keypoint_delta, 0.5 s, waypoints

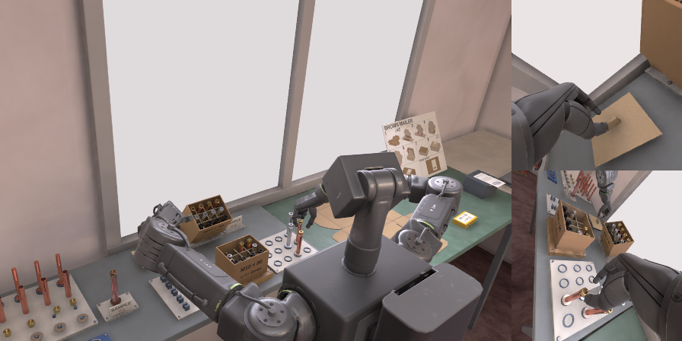R 215 818 1204, 0 100 0, -99 0 12, 13, tips 13 22 105, 13 57 105, 5 37 62, -8 34 55, -18 32 50. L -259 888 1154, -6 100 8, 68 10 -73, 9, tips 13 -24 105, 13 -54 106, 6 -36 63, -8 -34 56, -18 -33 50. Base. Camera 952, 4 46 88, 100 -8 0

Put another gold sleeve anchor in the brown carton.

R500538500496500501505500500t500500500i500500500m500500499r500499499l500500500 L500500500t500500500i500500500m500500500r499500500l500500500
